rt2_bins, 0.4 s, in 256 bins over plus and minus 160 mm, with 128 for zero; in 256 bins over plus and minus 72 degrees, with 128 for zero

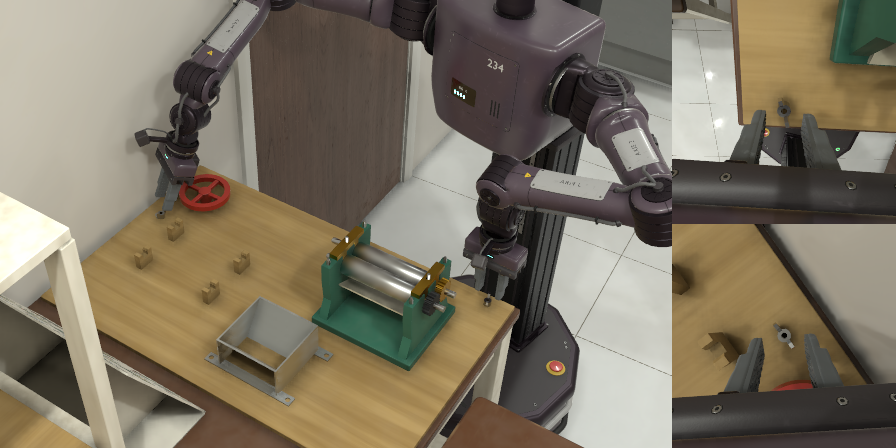R 579 -464 61, 35 -12 -93, -32 -95 0, 38. L 286 188 58, 0 0 -100, 18 -98 0, 34. Base. Camera 1427 916 1432, -52 -52 -67, -71 70 0

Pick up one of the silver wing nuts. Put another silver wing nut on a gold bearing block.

0 133 126 115 128 128 121 166 128 128 113 128 128 132 177 128 128 128
